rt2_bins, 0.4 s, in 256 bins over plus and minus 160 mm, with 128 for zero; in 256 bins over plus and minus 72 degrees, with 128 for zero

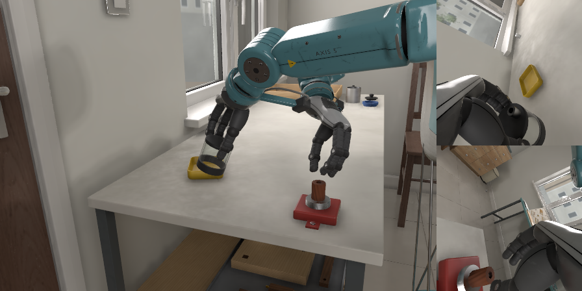R 468 125 98, 30 30 -91, -28 94 21, 36, tips 15 21 124, 21 72 125, 4 72 125. L 663 104 143, 36 -9 -93, -18 97 -16, 49, tips 15 -14 124, 21 -79 125, 4 -78 126. Base. Camera 659 758 350, 1 -95 -30, -100 1 -4

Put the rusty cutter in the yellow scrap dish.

0 130 129 103 129 128 127 186 128 131 127 128 125 127 128 126 128 128 128 128 128 128 128 165 128 128 128 128 128 128 128 128 128 128 128 128
